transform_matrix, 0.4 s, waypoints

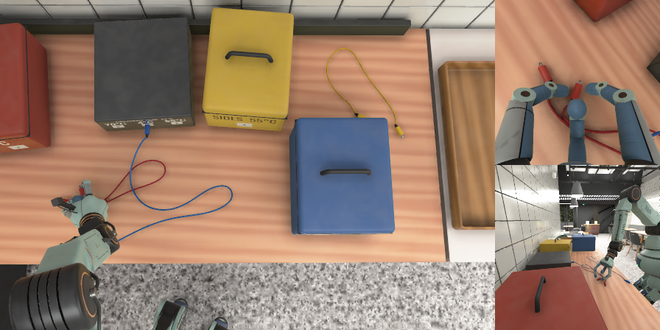R 358 417 14, 33 61 -72, 82 -57 -11, 29, tips 0 -23 140, 20 12 146, 18 -11 95. Base. Camera 414 -34 1192, 17 6 -98, 41 -91 2
matrix: 0.478 0.816 0.326 0.358 0.554 -0.568 0.608 0.417 0.682 -0.110 -0.723 0.014; gripper: 0.029; thumb: 0.000 -0.023 0.140; index: 0.020 0.012 0.146; middle: 0.018 -0.011 0.095
base: 0.000 0.000 0.000

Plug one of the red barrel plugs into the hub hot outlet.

matrix: 0.480 0.804 0.352 0.359 0.549 -0.588 0.594 0.414 0.684 -0.092 -0.723 0.004; middle: 0.018 -0.011 0.096
